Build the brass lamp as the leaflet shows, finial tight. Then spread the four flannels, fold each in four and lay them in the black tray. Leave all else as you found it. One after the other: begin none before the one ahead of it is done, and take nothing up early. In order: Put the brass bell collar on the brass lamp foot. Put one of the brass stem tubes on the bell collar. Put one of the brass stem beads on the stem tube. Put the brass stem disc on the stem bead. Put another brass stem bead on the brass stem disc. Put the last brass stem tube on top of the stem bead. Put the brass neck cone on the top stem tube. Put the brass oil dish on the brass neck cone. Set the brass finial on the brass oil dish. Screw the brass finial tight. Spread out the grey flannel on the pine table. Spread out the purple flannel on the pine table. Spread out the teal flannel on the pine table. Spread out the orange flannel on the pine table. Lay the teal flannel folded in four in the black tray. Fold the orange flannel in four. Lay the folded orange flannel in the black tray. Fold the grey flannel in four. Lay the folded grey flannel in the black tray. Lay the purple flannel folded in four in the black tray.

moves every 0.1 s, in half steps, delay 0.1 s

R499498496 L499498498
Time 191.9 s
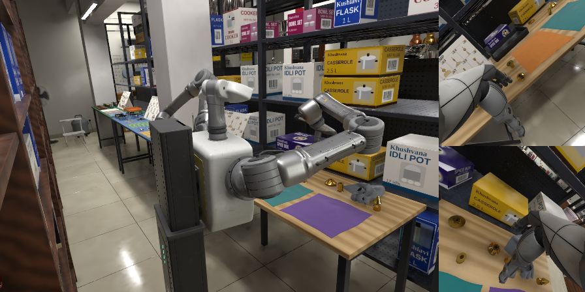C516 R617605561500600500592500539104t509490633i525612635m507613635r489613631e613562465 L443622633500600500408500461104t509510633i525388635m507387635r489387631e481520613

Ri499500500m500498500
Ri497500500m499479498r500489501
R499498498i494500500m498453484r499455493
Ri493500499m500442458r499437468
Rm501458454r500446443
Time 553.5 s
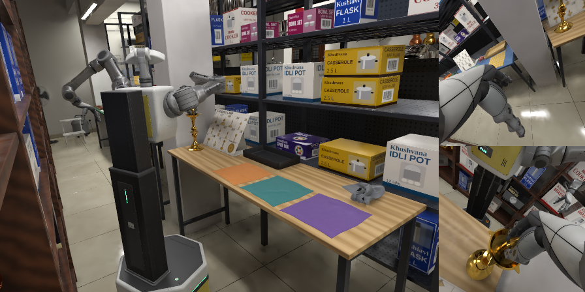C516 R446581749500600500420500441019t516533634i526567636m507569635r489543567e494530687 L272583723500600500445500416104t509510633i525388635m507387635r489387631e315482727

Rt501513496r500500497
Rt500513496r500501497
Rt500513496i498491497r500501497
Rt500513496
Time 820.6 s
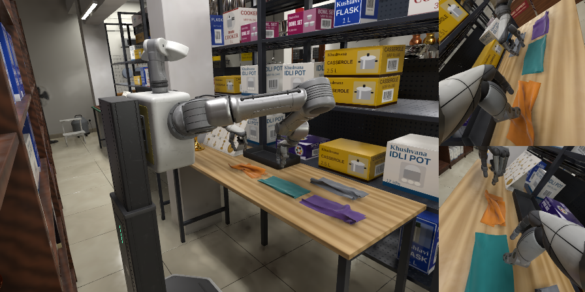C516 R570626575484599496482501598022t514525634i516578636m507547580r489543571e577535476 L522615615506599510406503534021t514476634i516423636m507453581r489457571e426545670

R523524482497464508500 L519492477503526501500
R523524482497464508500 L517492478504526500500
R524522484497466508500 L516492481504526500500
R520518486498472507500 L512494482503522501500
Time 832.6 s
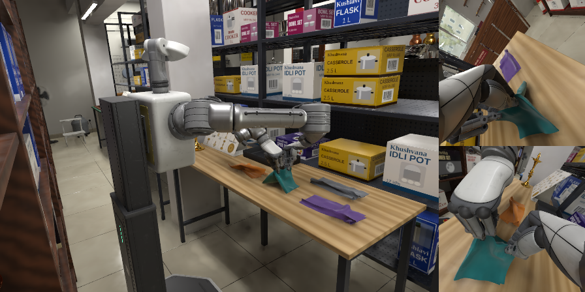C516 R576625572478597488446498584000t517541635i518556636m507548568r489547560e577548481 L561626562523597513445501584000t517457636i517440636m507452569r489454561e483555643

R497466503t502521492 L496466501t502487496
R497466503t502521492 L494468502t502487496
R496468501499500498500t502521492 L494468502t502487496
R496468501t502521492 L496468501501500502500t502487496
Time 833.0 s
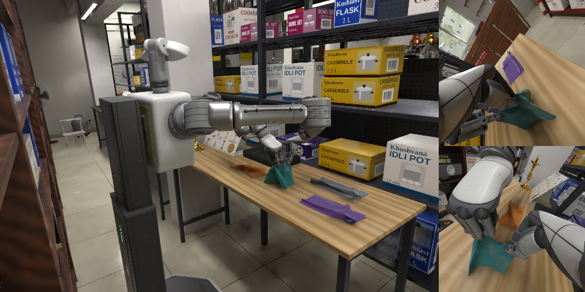C516 R576619572478597487446499584000t517541635i518556636m507548568r489547560e577543481 L561619562523597513445501584000t517457636i517440636m507452569r489454561e483549644

R496466501t502521492 L496468501t502487496
R496468501t502521492 L496468501t502487496
R496470501t502521493 L496470500502500499500t502487496
R496474501t502521493 L496474500t502487496
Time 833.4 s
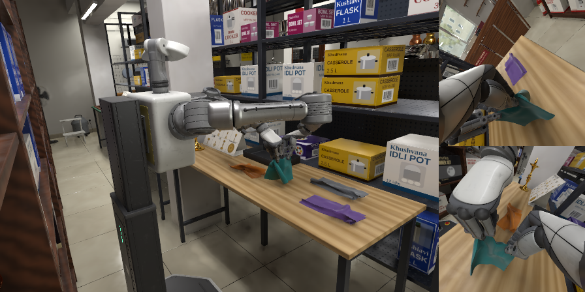C516 R576612573478597487446499584000t517541635i518556636m507548568r489547560e577540480 L561612563522597514446500584000t517457636i517440636m507452569r489454561e483543644

R496482501t502521492 L496482500t502487496
Rt502521492 Lt502487496
Rt502521492 Lt502487496
Rt502521492 Lt502487496
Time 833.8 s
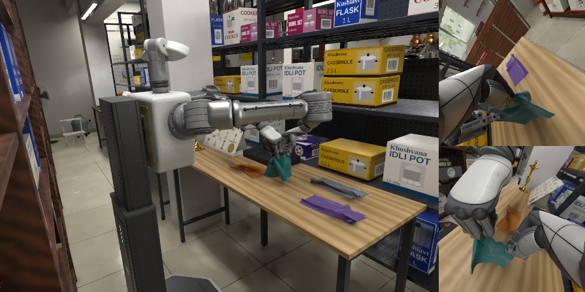C516 R576610573478597487446499584000t517541635i518556636m507548568r489547560e577539480 L560610563522597514446500584000t517457636i517440636m507452569r489454561e483541644

Rt502521492 L498498501t502487496
Rt502521492 Lt502487496
Rt502521493 Lt502487496
Rt502521493 Lt502487496
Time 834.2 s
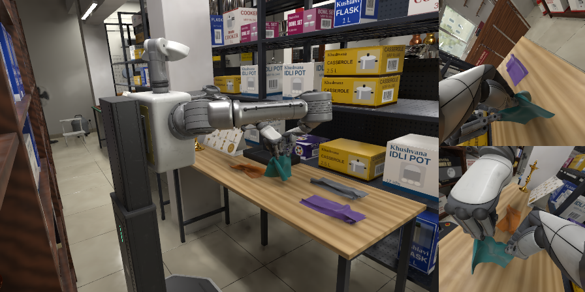C516 R576610573478597487446499584000t517541635i518556636m507548568r489547560e577539480 L561610563522597514446500584000t517457636i517440636m507452569r489454561e483541644

Rt502521492 Lt502487496
Rt502521492 Lt502487496
Rt502521492 Lt502487496
Rt502521492 Lt502487496
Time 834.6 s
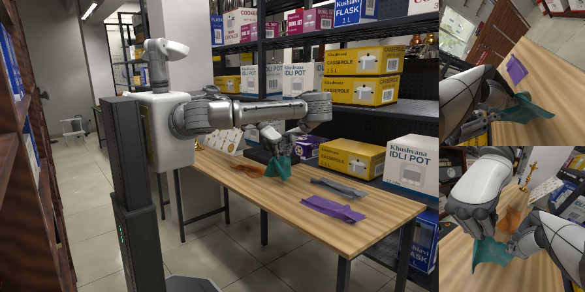C516 R576610573478597487446499584000t517541635i518556636m507548568r489547560e577539480 L561610563522597514446500584000t517457636i517440636m507452569r489454561e483541644

Rt502521492 Lt502487496
Rt502521492 Lt502487496
Rt502521493 Lt502487496
Rt502521493 Lt502487496
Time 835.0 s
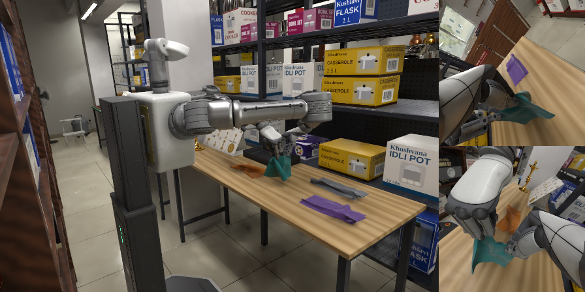C516 R576610573478597487446499584000t517541635i518556636m507548568r489547560e577539480 L561610563522597514446500584000t517457636i517440636m507452569r489454561e483541644

R495492504499500498500t502521492 L493494505t502487496
R490484513500500496500t502521492e500490517 L490486513502500499500t502487496
R485478521502502495500t502521492e498480518 L485478523503500497500t502487496
R479472530504502494500t502521492e498484516 L481474529504500494500t502487496
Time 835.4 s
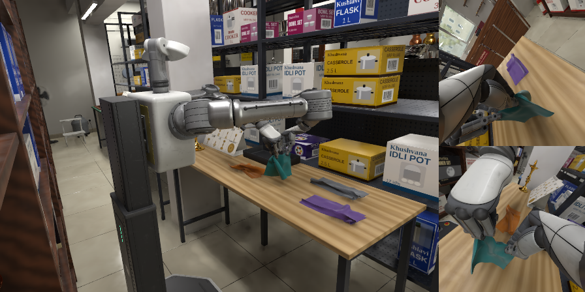C516 R575608575480597487446500584000t517541635i518556636m507548568r489547560e577536482 L559607566523596515446500584000t517457636i517440636m507452569r489454561e481539646

R477472535506502493500t502521492e498484522 L477474535505500491500t502487496
R476476537503502492500t502521492e496488523 L476478537505500491500t502487496
R477482539503502492500t502521493e497494529 L475486540504500494500t502487496
R476486542506502493500t502521493e496490534 L477488539504500494500t502487496
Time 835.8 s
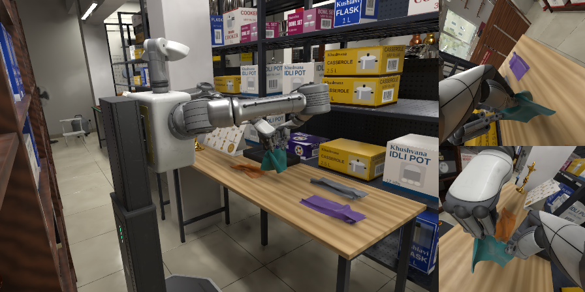C516 R570603584485598490448500585000t517541635i518556636m507548568r489547560e576533486 L555603574529594519445500584000t517457636i517440636m507452569r489454561e473537652

R474492543504502494500t502521492e495494536 L476494542504500494500t502487496
R474494543504504494500t502521492 L475496544504500494500t502487496
R474496543504504494500t502521492 L474498543505500496500t502487496
R474496543504502494500t502521492 L474498543505500496500t502487496
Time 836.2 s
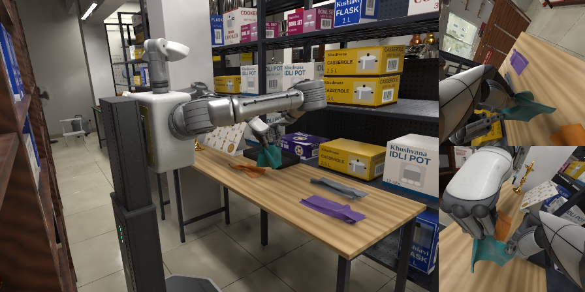C516 R565602594489599493450500586000t517541635i518556636m507548568r489547560e575531492 L550602584533592521446500584000t517457636i517440636m507452569r489454561e463536658

R474496543506502493500t502521492 L474496543504500494500t502487496
R474496543506502493500t502521492e491494538 L474496543504500494500t502487496
R474496543503502492500t502521493e488488541 L474498543502500495500t502487496
R474496543503502492500t502521493e488494541 L476498542504500494500t502487496
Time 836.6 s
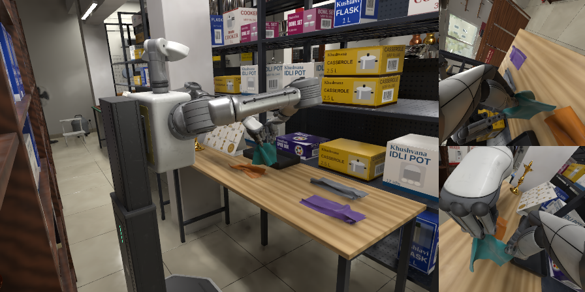C516 R560601604494600496451500587000t517541635i518556636m507548568r489547560e573528500 L545601593537590524446500584000t517457636i517440636m507452569r489454561e453536663

R479496534504502494500t502521492e491498536 L480498536t502487496
R484498524503502497500t502521492 L484498526503500497500t502487496
R490498513t502521492 L490498513t502487496
Rt502521492 Lt502487496
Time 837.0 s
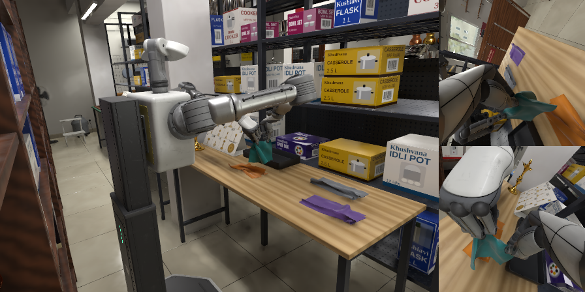C516 R557601610497600498452500588000t517541635i518556636m507548568r489547560e571527506 L541601600540588525446500584000t517457636i517440636m507452569r489454561e446536666

R499498498502500499500t502521492 L499498498t502487496
Rt502521492 Lt502487496
Rt502521493 Lt502487496
R499498496t502521493 Lt502487496
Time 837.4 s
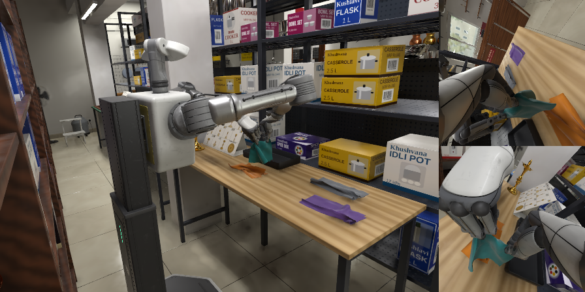C516 R557601610497600498452500588000t517541635i518556636m507548568r489547560e571527506 L541601600539588526446500584000t517457636i517440636m507452569r489454561e446536666

Rt502521492 Lt502487496
R500498494t502521492 L500498496t502487496
Rt502521492 Lt502487496
R500498496t502521492 Lt502487496
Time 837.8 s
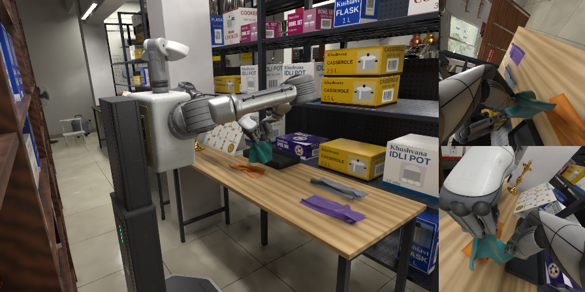C516 R557601610497600498452500588000t517541635i518556636m507548568r489547560e571527505 L542601600539588526446500584000t517457636i517440636m507452569r489454561e446536666

Rt502521492 Lt502487496
Rt502521492 Lt502487496
Rt502521493 Lt502487496
Rt502521493 Lt502487496
Rt502521492 Lt502487496
Rt502521492 Lt502487496
Rt502521492 Lt502487496
Rt502521492 Lt502487496
Rt502521492 Lt502487496 B505503500
Rt502521492 Lt502487496 B515507500
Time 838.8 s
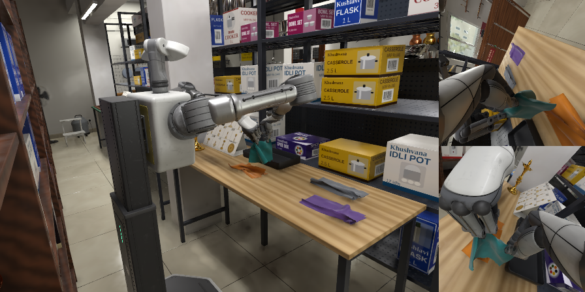C516 R557601610497600499452500588000t517541635i518556636m507548568r489547560e572527506 L542601600539588526446500584000t517457636i517440636m507452569r489454561e446536666

Rt502521493 Lt502487496 B525512500
Rt502521493 Lt502487496 B533516500
R502502506t502521492 Lt502487496 B539519500
Rt502521492 Lt502487496 B543521500
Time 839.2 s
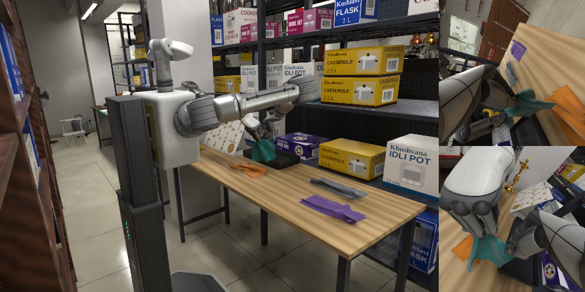C516 R564601621497600499452500588000t517541635i518556636m507548568r489547560e580528519 L549601611539588526446500584000t517457636i517440636m507452569r489454561e454536679

Rt502521492 Lt502487496 B544522500
Rt502521492 Lt502487496 B543521499
Rt502521492 Lt502487496 B539519499
Rt502521492 Lt502487496 B534516500
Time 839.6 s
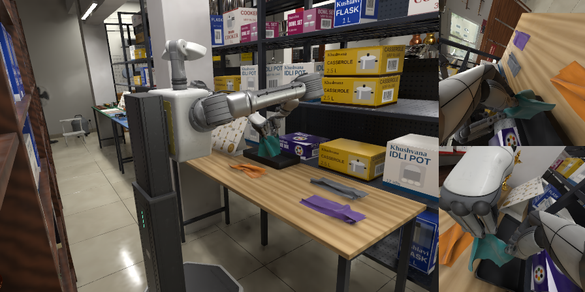C516 R575601639497600498452500588000t517541635i518556636m507548568r489547560e590527536 L560601630539588525446500584000t517457636i517440636m507452569r489454561e465536697

Rt502521493 Lt502487496 B525512500
Rt502521493 Lt502487496 B516508500
Rt502521492 Lt502487496
Rt502521492 Lt502487496
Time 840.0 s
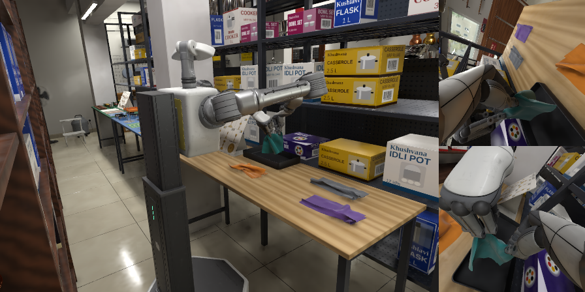C516 R581601649497600498452500588000t517541635i518556636m507548568r489547560e595527543 L565602639539588525446500584000t517457636i517440636m507452569r489454561e469536705

Rt502521492 Lt502487496
Rt502521492 Lt502487496
Rt502521492 Lt502487496
Rt502521492 Lt502487496
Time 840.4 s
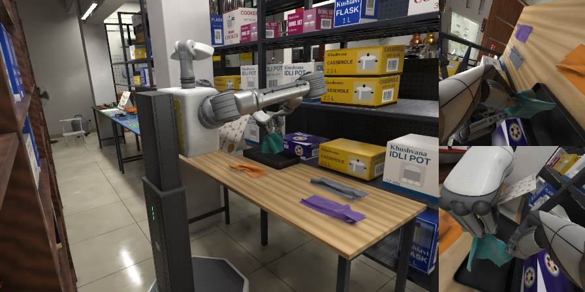C516 R580601648497600499452500588000t517541635i518556636m507548568r489547560e595527543 L565601638539588526446500584000t517457636i517440636m507452569r489454561e469536704

Rt502521493 Lt502487496
Rt502521493 Lt502487496
Rt502521492 Lt502487496
Rt502521492 L499498496t502487496
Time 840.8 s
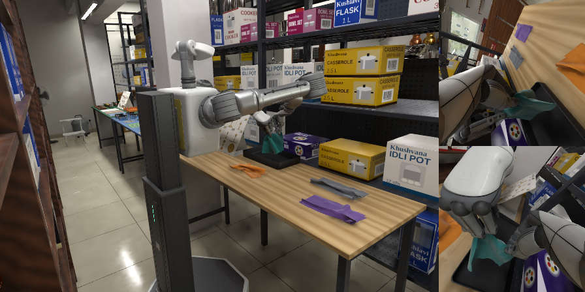C516 R580601648497600498452500588000t517541635i518556636m507548568r489547560e595527543 L565601638539588526446500584000t517457636i517440636m507452569r489454561e469536704

Rt502521492 Lt502487496
Rt502521492 Lt502487496
Rt502521492 Lt502487496
Rt502521492 Lt502487496
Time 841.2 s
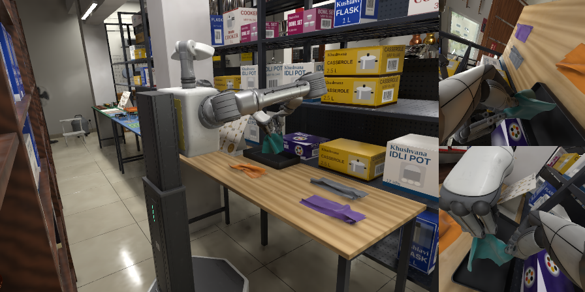C516 R581601648497600498452500588000t517541635i518556636m507548568r489547560e595527543 L565601638539588526446500584000t517457636i517440636m507452569r489454561e469536704

Rt502521493 Lt502487496
Rt502521493 Lt502487496
Rt502521492 Lt502487496
Rt502521492 Lt502487496
R502500499t502521492 L504500500t502487496
R509504501t502521492 L510504503t502487496
